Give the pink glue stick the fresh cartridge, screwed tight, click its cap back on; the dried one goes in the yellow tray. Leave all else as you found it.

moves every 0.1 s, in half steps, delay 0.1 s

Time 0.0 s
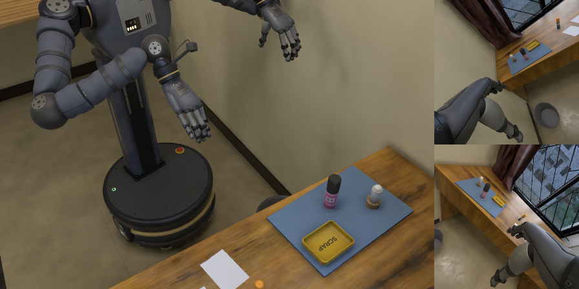C543 R474674461500600500564500423096t515488623i521606624m504606625r487607622l472604602e385651453 L537658527500600500436500576096t515512623i521394624m504394625r488393622l472396602e539658607

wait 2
Li501500500r500511501l500502501
Li502500500m501500500r500542494l502524507
Lm502500500r502564467l506554496
Li502500500r503552448l507562468
Lr502525453l504539454
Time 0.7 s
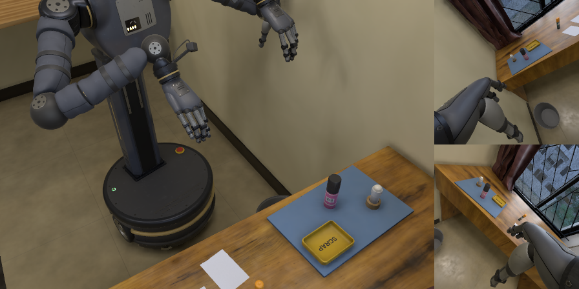C543 R474674461500600500564500423096t515488623i521606624m504606625r487607622l472604602e385651453 L537658527500600500436500577096t515512623i523395624m505394625r488436615l474421609e539658607

Lr501504475l502513465
Ll500500485
Lr500499497l501500497
Ll501500498
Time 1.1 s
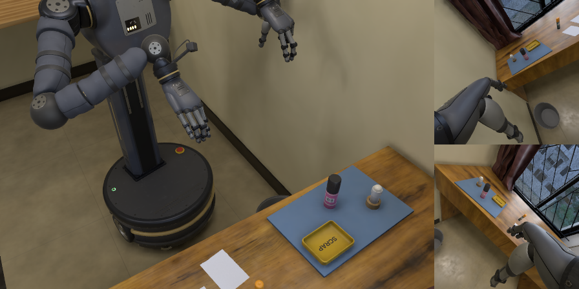C543 R474674461500600500564500423096t515488623i521606624m504606625r487607622l472604602e385651453 L537658527500600500436500577096t515512623i524395624m506394625r490460568l478462564e539658607

Ri501500500r500489501l500498501 Ll501500498
Ri502500500m501500500r500458494l502476507
Rm502500500r502436467l506446496 Ll500500498
Rm502500500r503448447l507438468
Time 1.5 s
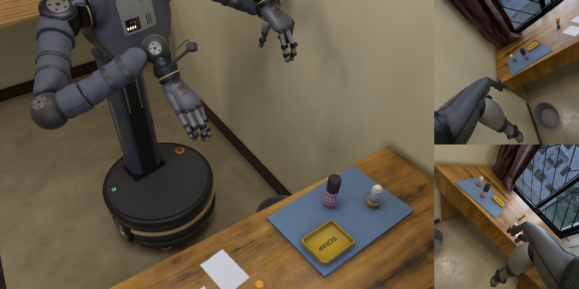C543 R474674461500600500564500423096t515488623i522605624m504606625r487579621l473590608e385651453 L537658527500600500436500577096t515512623i524395624m506394625r490460566l479462561e539658607

Ri501500500r502475456l504461454
Rl502488462 Ll500499499
hold
Rr500501495l501500494
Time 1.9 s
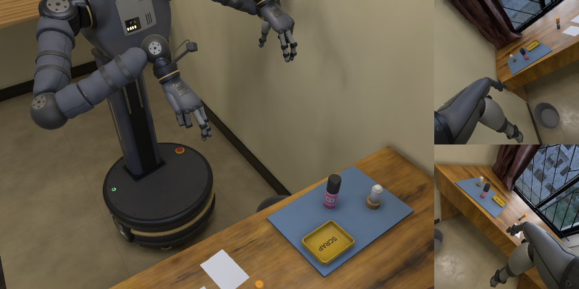C543 R474674461500600500564500423096t515488623i524605624m506606625r490539571l478539563e385651453 L537658527500600500436500577096t515512623i524395624m506394625r490459566l479461560e539658607

Rr500500498l500500498 B500500497
Rr500500498 B501500489
Rr500500498 B502500477
Rr500500498 L498500496 B504500465
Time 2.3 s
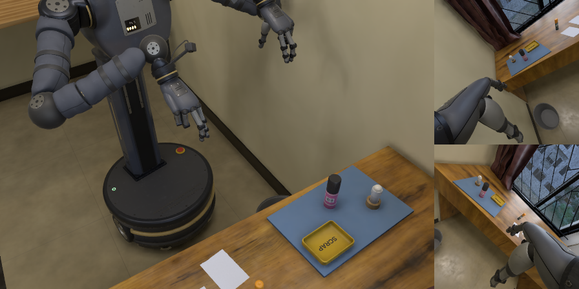C543 R471674460500600500563500422096t515488623i524605624m506606625r490539568l479539560e384651454 L536658525500600500437500578096t515512623i524395624m506394625r490459566l479461560e540658606

R497500497 B505500454
R497500497r500501499 B505500446
B506500438
R498500501 L498498501 B507500432
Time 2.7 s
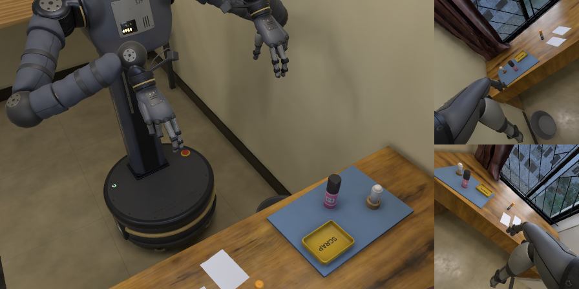C543 R454674450500600500551500414096t515488623i524605624m506606625r490540566l478539560e369651456 L528658505500600500449500586096t515512623i524395624m506394625r490459566l479461560e543658587

L497500499 B507499426
R497500499 B507499423
B507499421
L498498501 B508499422
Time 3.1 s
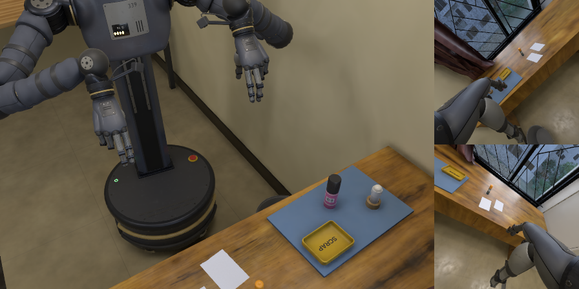C543 R426674441500600500530500405096t515488623i524605624m506606625r490540566l478539560e344651466 L509658478500600500470500595096t515512623i524395624m506394625r490459566l479461560e543659555

B508499423
B507499427
B506499432
R501500502 B506499439
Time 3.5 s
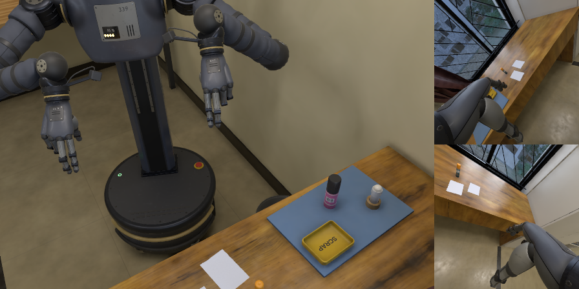C543 R395674439500600500508500400096t515488623i524605624m506606625r490540566l478539560e321651482 L485658455500600500492500600096t515512623i524395624m506394625r490459566l479461560e535658522

B505500447
L503500501 B504500456
B504500466
B503500477
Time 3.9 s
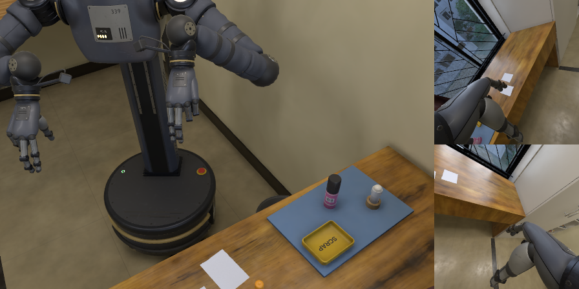C543 R375674441500600500493500400096t515488623i524605624m506606625r490540566l478539560e307651496 L466658444500600500507500600096t515512623i524395624m506394625r490459566l479461560e525658501

R502500499 L503500501 B501500488
R504500500 L505500502 B502500500
R504498500 B507500512
B515500525
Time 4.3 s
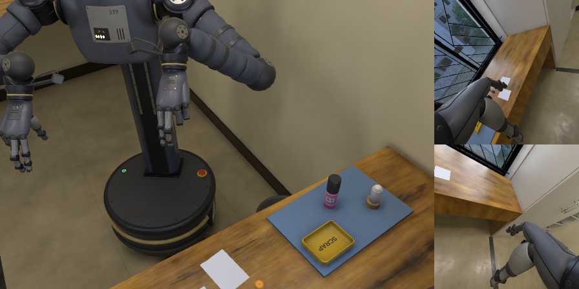C543 R372674441500600500490500400096t515488623i524605624m506606625r490540566l478539560e304651499 L463658442500600500510500600096t515512623i524395624m506394625r490459566l479461560e522658495

R502502495 B523501537
B529501548
L503502497 B535502556
R504500500 B540502563
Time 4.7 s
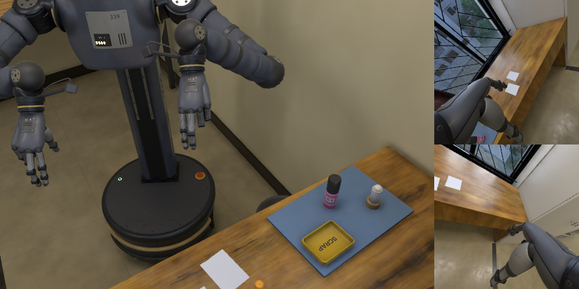C543 R387674426500600500502500400096t515488623i524605624m506606625r490540566l478539560e312651480 L477658438500600500498500600096t515512623i524395624m506394625r490459566l479461560e529658498

B545503570
L502502499 B547503574
L504502498 B549503577
L503500501 B550504578
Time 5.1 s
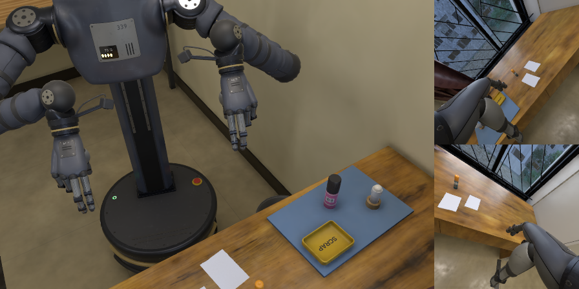C543 R418674404500600500523500403096t515488623i524605624m506606625r490540566l478539560e333651442 L504658435500600500477500597096t515512623i524395624m506394625r490459566l479461560e541658505

R501498502 B549504578
B547503574
B544503568
B540503563
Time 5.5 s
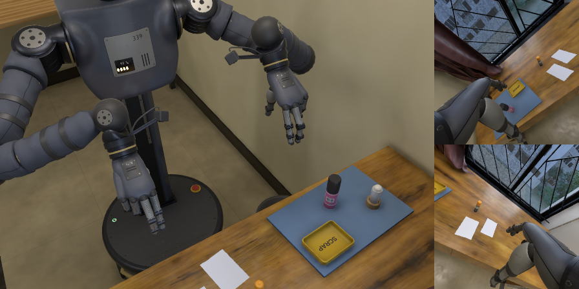C543 R457674389500600500545500410096t515488623i524605624m506606625r490540566l478539560e365651405 L533658438500600500455500590096t515512623i524395624m506394625r490459566l479461560e553658515

B535502555
B530502544
R496498502 L496498502 B523501534
B515501523
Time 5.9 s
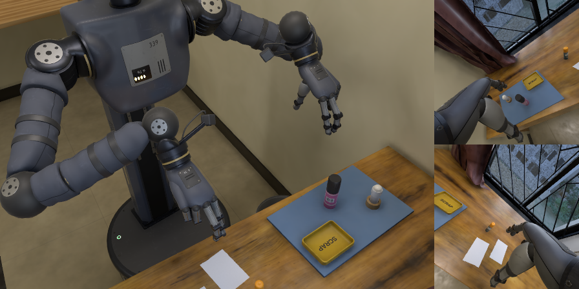C543 R485674384499600500558500419096t515488623i524605624m506606625r490540566l478539560e394651384 L553658445500600500442500581096t515512623i524395624m506394625r490459566l479461560e560658524

L496498500 B507501511
R494498502
R494498502
L498498501
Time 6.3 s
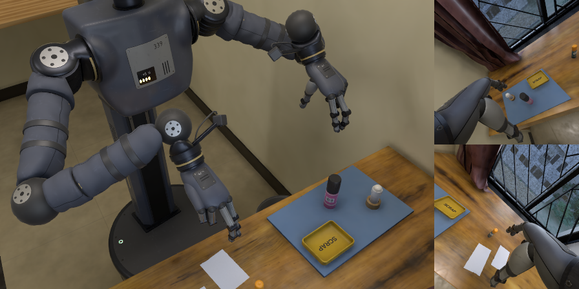C543 R489674383500600500561500420096t515488623i524605624m506606625r490540566l478539560e401651379 L555658446500600500439500579096t515512623i524395624m506394625r490459566l479461560e562658526

hold
hold
hold
hold
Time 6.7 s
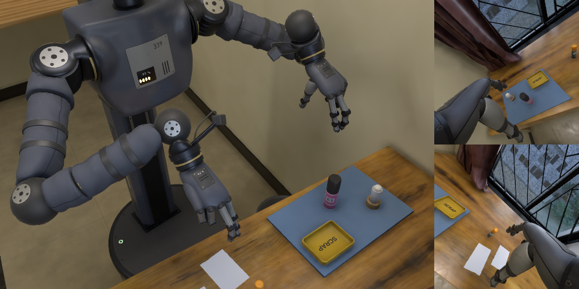C543 R489674383500600500561500421096t515488623i524605624m506606625r490540566l478539560e401651379 L556658446500600500439500579096t515512623i524395624m506394625r490459566l479461560e562658526

R512504508503502492500t500505501i500492501m500495500 L501504497500510500500t500495501i500508501m500505500e504490516 B500500500
R527512519508504484500t500512501i500485501m500488500 L505510491500522500500t500488501i500515501m500512500e508480529
R545520531515504474500i500486501m500488500 L510514487500534500500i500514501m500512500e504488531
R561524538520506466500t500512500i500495500m500488500 L513518484500544500500t500487500i500510500m500512500
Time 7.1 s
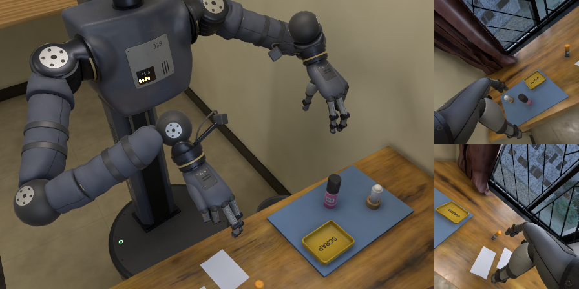C543 R494675386508600504559499419085t515496624i524594626m506598625r490540566l478539560e401653380 L556659445500600500448500586085t515504624i524406626m506402625r490459566l479461560e563656529

R573530546524508460500t500506500i500496500m500495500 L513526479500556500500t500494500i500504500m500505500
R579534550525510455500t500505500m500495500 L516530476498566501500t500494500i500502500m500505500
R582538552527510454500t500512500i500494500m500495500r500500499l501500499 L517530473498570501500t500494500i500501500m500502500
R583538554528508452500t500501500i500499500m500498500r500500501l501500500 L517530473500570500500t500485500i499506500m500507500r500500498l500500498
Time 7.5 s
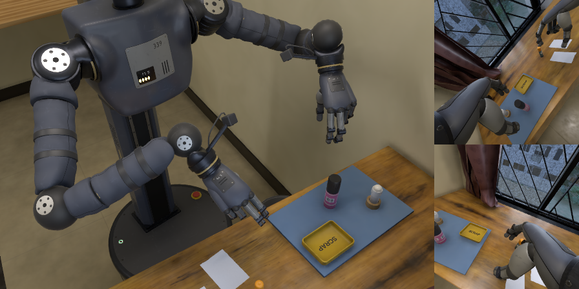C543 R511682397538590520554497416070t515504624i524588626m506590625r490540566l478539560e405665386 L559665440500600500490500599069t515495624i524412626m506410625r490459566l479461560e562657532

R583538554528508452500t500499500r500500501e517574558 L517530473500572500500t500496500i500501500m500502500r500501500l501500500
R581540555526510453500r500500501e521574567 L517530473497572499500t500503500i500499500
R584540556526510453500e526578584 L517530473497570499500t500508500r500500501l500500501
R583540554526510453500e530576598 L516528476499566498500
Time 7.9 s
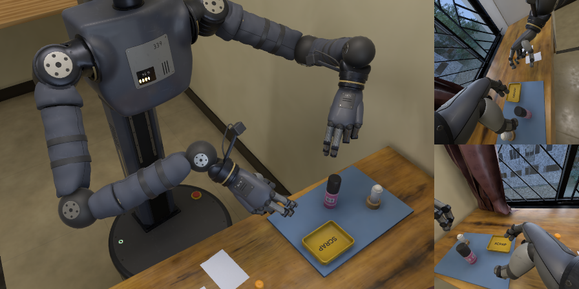C543 R530689409567566533547497412067t515506624i524588626m506588625r490540566l479539560e409681399 L563672434500600500542500591062t515490624i524413626m506413625r490460566l479461559e562658525

R577538550524510458500e533566601 L513524479500558500500
R565532542521508463500 L510520483500548500500
R546524533515506472500 L507514486499536498500
R531516522509504481500 L505510491499524498500
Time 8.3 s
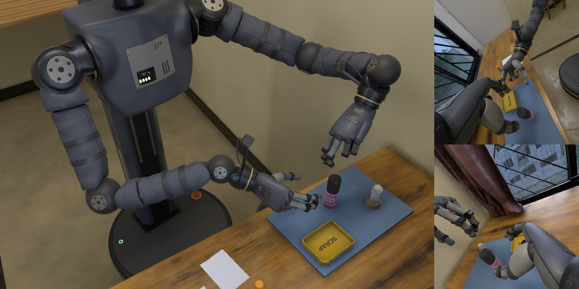C543 R546696420585537538541500409068t515505624i524588626m506588625r490540566l479539560e416695419 L566677430499600500574500567066t515494624i524413626m506413625r490460566l478461560e561657512

R515508511 L503504497499512498500
hold
R500500500
hold
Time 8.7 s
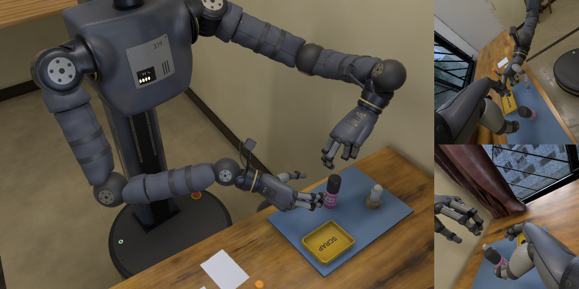C543 R549697422587531538540500408068t515505624i524588626m506588625r490540566l479539560e419698427 L566678429500600500580500561066t515494624i524413626m506413625r490460566l478461560e561656509

R500500500
R500510500e500510500 L500510500e499510498
R500526500e500526500 L500526500e499526498
R500542500e498540501 L498542501e500540500
R500548500e499544503 L500550500e498546501
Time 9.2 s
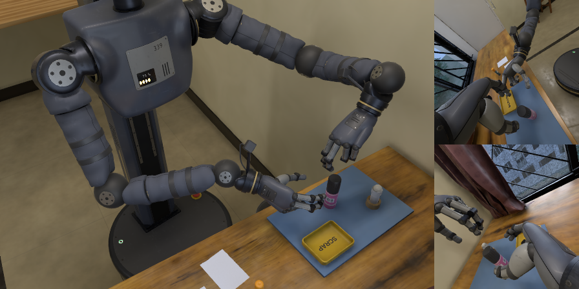C543 R549700422587531538540500408068t515505624i524588626m506588625r490540566l479539560e419700427 L566680429500600500580500561066t515494624i524413626m506413625r490460566l478461560e561659509

R500548500e499544503 L500550500e498544501
R500542500e500542500 L500542500e499540498
R500530500e500540496 L500528500e501536497
Re500522496
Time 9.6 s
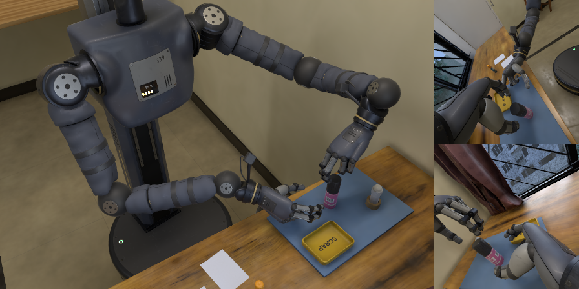C543 R550710422587531538540500408068t515505624i524588626m506588625r490540566l479539560e419710428 L566691429500600500580500561066t515494624i524413626m506413625r490460566l478461560e561669509

hold
L498498501
hold
hold
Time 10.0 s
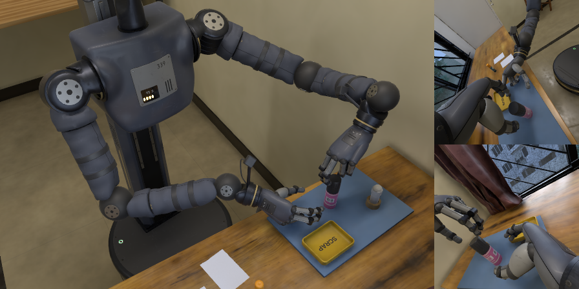C543 R550711422587531538540500408068t515505624i524588626m506588625r490540566l479539560e419712427 L566692429500600500579500561066t515494624i524413626m506413625r490460566l478461560e561671509

R513502505502500499500t500506500i500496500m500495500 L500510500t500494500i500504500m500505500
R526504511 L500520500
R544506517i500496500m500495500e541492515 L502530499501500502500i500504500m500505500
R554508521t500505500i500496500m500495500e551484507 L502534499t500496500i500504500m500505500
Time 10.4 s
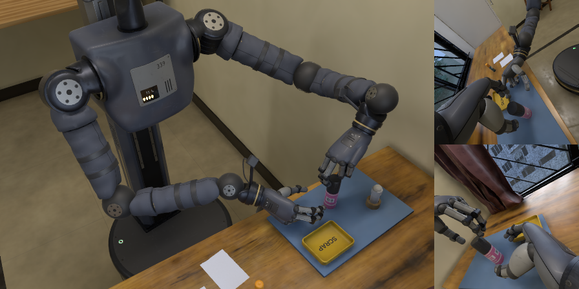C543 R552712423587531538540500408061t515509624i524585626m506585625r490540566l479539560e422712429 L566694429500600500579500561059t515490624i524416626m506416625r490460566l478461560e560672509

R550508521500502500500t500504500i500496500m500495500e546482501 L500534500t500496500i500505500m500505500
R537506517t500504500i500495500m500495500e538482497 L500528500t500496500m500505500
R527504513t500504500i500495500m500495500e527486497 L498520501t500496500i500505500m500505500
R522502511t500504500i500495500m500495500e522488500 L498514501t500496500i500505500m501505500
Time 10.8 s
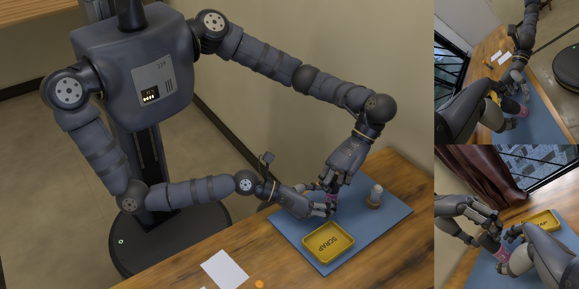C543 R563714427588531537539500408051t515514624i524580626m506579625r490540566l479539560e431709429 L567701429499600500579500561049t515485624i524421626m506422625r490460566l478461560e559675510

Rt500504500i500495500m500495500 L500508500t500496500i500506500m501505500
Rt500504500i500495500m500495500 Lt500496500i500506500m500505500
R500500500t500504500i500494500m500495500 Lt500496500i500506500m500505500
R500500500t500504500i500494500m500495500 Lt500496500i500506500m500505500
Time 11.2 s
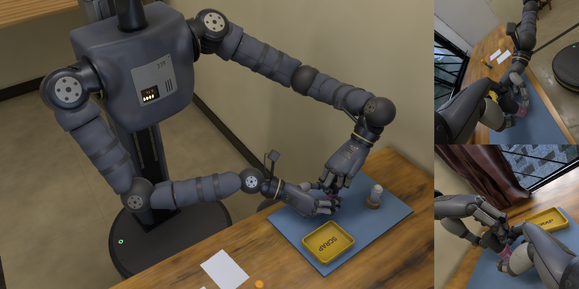C543 R566714428588531537539500408040t515519624i524574626m506573625r490540566l479539560e434707429 L567703429499600500579500561038t515481624i524427626m507428625r490460566l478461560e559675510

Rt500504500i500494500m500495500 Lt500496500i500506500m500505500
Rt500504500i500494500m500495500 Lt500496500i500506500m500505500
Rt500504500i500497500m500495500 Lt499500500i500504500m500505500
Rt500507499i500496499m500497499r500500499 Lt500492498i499504498m500503498
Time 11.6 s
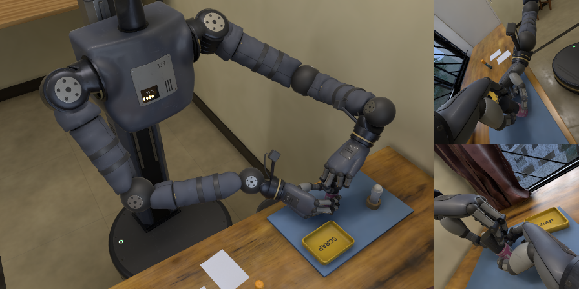C543 R566714428588531537539500408031t515522624i524568626m506568626r490540566l479539560e434707429 L567703429499600500579500561029t516478625i524433626m506433626r490460566l478461560e559675510

Rt501522494i499489497m500490496r500500497l500500498 Lt502476493i498511496m499509495r500500497l501500498
Rt503535486i498482493m500484492l500500497 Lt504462486i498517494m499515493
Rt504538484i497481493m499482492r500500497 L500500500t504461484i498519493m499517492r500500497l501500497
Rt504538484i497479492m499481491r500500497l501500497 Li497520493m499518493r500500497
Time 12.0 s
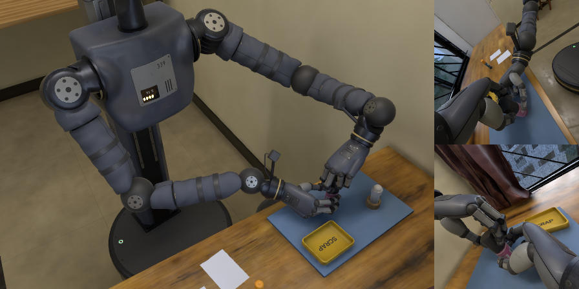C543 R566714428588531537539500408027t516525624i524566626m506566625r490540564l479539558e434707429 L567703429499600500579500561026t516475624i524434625m506435625r490460564l479461558e559675510

Rm499481492r500500497 Li496521493m499519492r500500497l501500498
Ri497479493r500500497l501501498 Lr500500497l501500498
Rr500500497l500500498 Li497522492r500500497l500500498
hold
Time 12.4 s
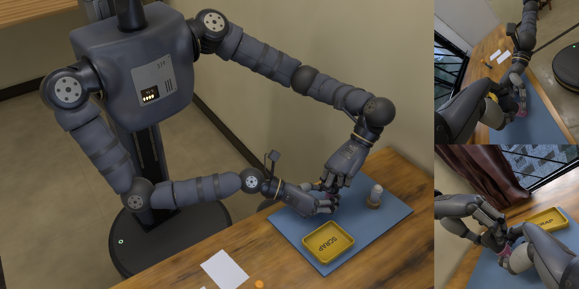C543 R566714428588531537539500408026t516525624i525566625m506566625r490540561l479539555e434707429 L566703429499600500579500561025t516474624i523434626m505435625r490460561l479461555e559675510

Rr500501497l500500498 Lr500499497l500500498
hold
hold
R500502500r500501499l500501499e500498494 L500498500t503464485r500499499l500499499
R500506500e500496489 L500496500
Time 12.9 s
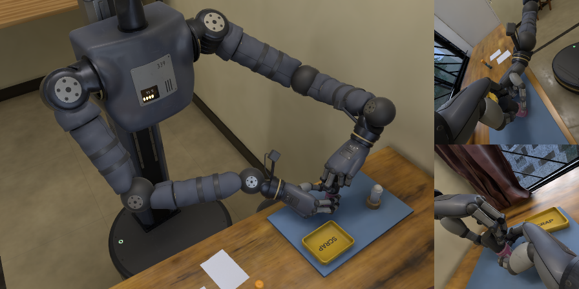C543 R566714428588531537539500408026t516525624i524566626m506566625r490541557l479540553e434707429 L567703429499600500579500561025t516474624i523434626m505435625r490459557l479461553e559675510

R497508499e498496490 L500494500
R497508499r499501499l500501499e499496492 L499490498r499499499l500499499
R497510499e499496492 L499488498
Re501498491 L500486500
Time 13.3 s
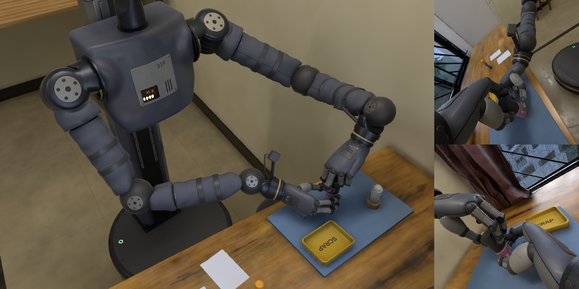C543 R566714428588530538539500408026t517525624i524566626m507566625r490542557l478541551e434706427 L567703429499600500579500561025t515474624i523434626m505435625r490458556l478459552e559675510

R499512498 L500484500
R499514498501500502500e500498494 L499482498
Re500496494 L498488501
L500500500
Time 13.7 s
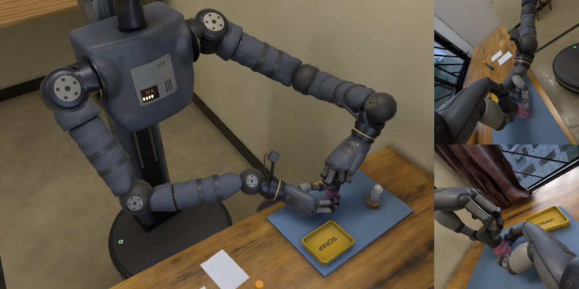C543 R566714429588530538540500408026t518525624i524566626m507566625r490542556l478541551e435705426 L566700429500600500579500561025t515474624i523434626m505435625r490458556l478459551e560674510

Rt501538484r500501499
hold
hold
hold
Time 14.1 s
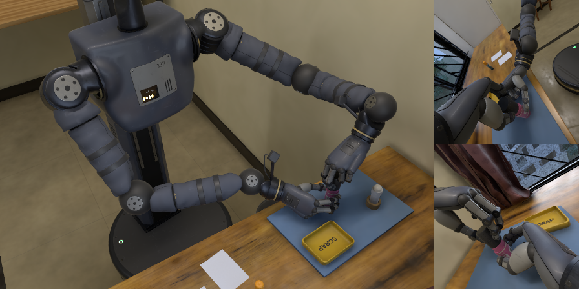C543 R566714429588530538540500408026t517525624i524566626m507566625r490543556l478541551e435705425 L566700429500600500579500561025t515474624i523434626m505435625r490458556l478459551e560674510

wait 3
L501502497
hold
Rt500538484
hold
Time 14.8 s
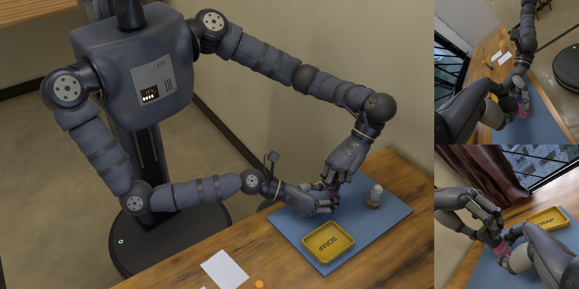C543 R566714429588530538540500408026t517525624i524566626m507566625r490543556l478541551e435705425 L566700429500600500579500561025t515474624i523434626m505435625r490458556l478459551e559674509

R498510496 L502492499500504500500
Rt500536485i497480493m499482493e500498494 L502476499500512500500t503465486i498521492r500499500l500499499
R498508496 L506464504500524500500
R498506496e501494487 L515460511500540500500
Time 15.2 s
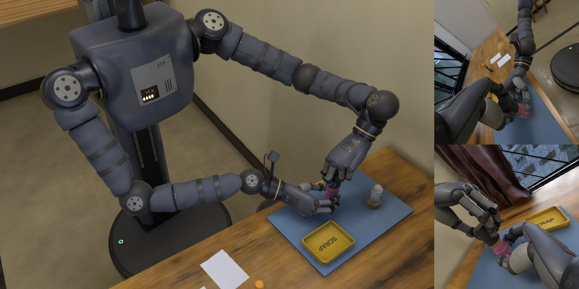C543 R566714429588530538540500408026t517525624i525566626m507566625r490543556l478541551e435705424 L567697429500600500583500556025t514474624i523434626m505435625r490458556l478458551e560673508

Re501492487 L530486525498550501500e513452479
L548532538498552501500e516452498
L560564551500552500500e512462497
L562576555501554502500e501478480
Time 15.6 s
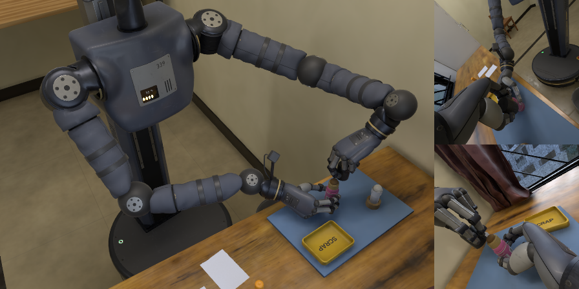C543 R566714429588530538540500408026t516525624i525566626m507566625r490543556l478541551e435703422 L574698436499600499597501522025t514474624i523435625m505435625r490457556l478458551e562664504

L548576538499554503500
L525578520498552501500
L507568506499540498500
L500550500499522498500
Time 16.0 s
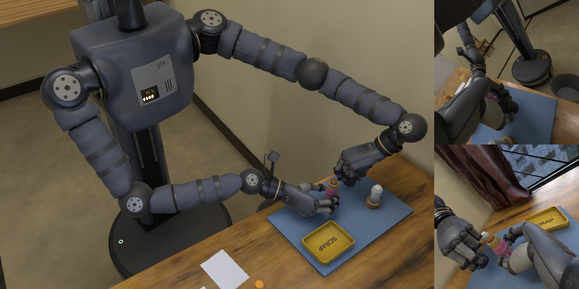C543 R566714428588530538540500408026t516525624i525566626m507566625r490543556l478541551e435703422 L583714443497600499599503484025t514474624i523435625m505435625r490457556l478458551e561662497

L500530500500508500500t504466487m501518492
L500514500
hold
hold
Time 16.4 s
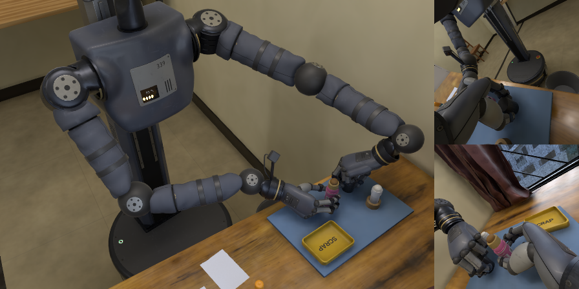C543 R566714428588530538540500408026t516525624i525566626m507566625r490543556l478541551e435703422 L582719443497600499598502478025t514475624i524435625m506435625r490457556l478458551e559663493

L501502497t504473491i498515495m499513494
Rt502535486m498482492 Lt501491498i499505499m500505498
L500500500t500501500i500499500m500499500
L500500500t500502500i500498500m500498500
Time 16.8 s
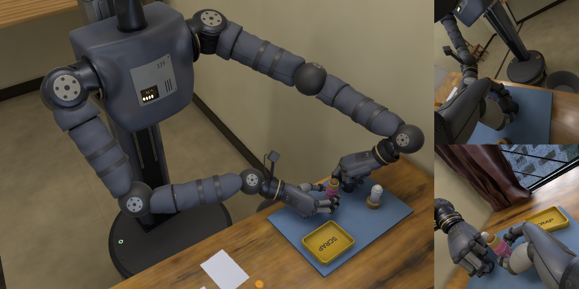C543 R566714428588530538540500408026t516525624i525566626m507566625r490543556l478541551e435703422 L582719443497600499598502478026t514476624i524434626m506434625r490457556l478458551e559663493

Lt500503500i500497500m500497500
L501498497t500503500i500496500m500496500
L502484499500504500500t501507500i499491500m500491500r500501502l501502503
L500468500500506500500t501505500i500493500m500493500r500502506l501503505
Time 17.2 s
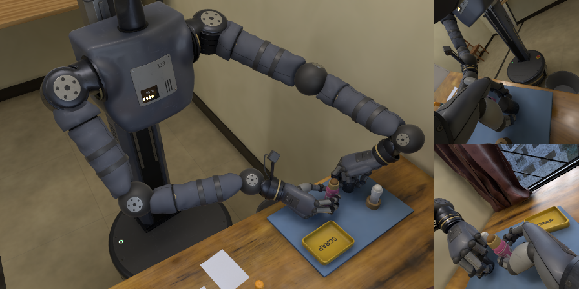C543 R566714428588530538540500408026t516525624i525566626m507566625r490543556l478541551e435703422 L583719443497600499598502478034t514479624i524430626m507430626r490457556l478458551e559663493

L500446500502508499500t501502500m500496500r500501504l501502506e515460509
L496432495501512497500r500501503e520440507
L478430479499516498500r500500502l500500504e512442497
L456436462500520500500l501501502e501448480
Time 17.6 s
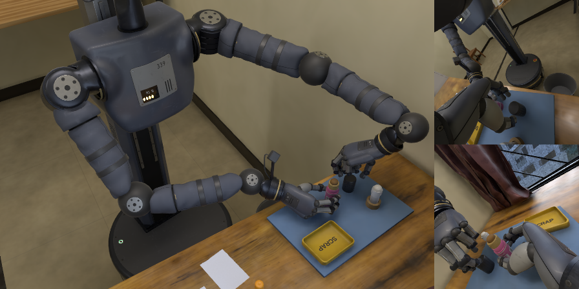C543 R566714428588530538540500408026t516525624i525566626m507566625r490543556l478541551e435703422 L582706442499600499596501470043t515482624i524424626m507424626r490459561l478460557e561655494

L439442447502522499500r500500502l500500502e491452467
L434454445502522499500r500500502e485462459
L449492456500524500500r500500502l500500501e481486458
L470526474500524500500r500500502
